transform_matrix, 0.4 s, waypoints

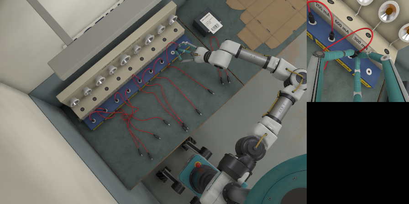R 642 -443 101, 79 11 -60, 14 -99 0, 4, tips 0 -16 196, -1 3 198, -6 2 200. Base. Camera 381 68 1525, 12 -13 -98, -76 -64 0
matrix: 0.594 0.136 0.793 0.642 0.084 -0.991 0.107 -0.443 0.800 0.003 -0.600 0.101; gripper: 0.004; thumb: 0.000 -0.016 0.196; index: -0.001 0.003 0.198; middle: -0.006 0.002 0.200
base: 0.000 0.000 0.000

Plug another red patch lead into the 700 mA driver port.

matrix: 0.519 0.139 0.843 0.658 0.075 -0.990 0.116 -0.440 0.851 0.003 -0.525 0.094; gripper: 0.057; thumb: 0.000 0.011 0.186; index: -0.037 -0.021 0.174; middle: 0.038 -0.021 0.172
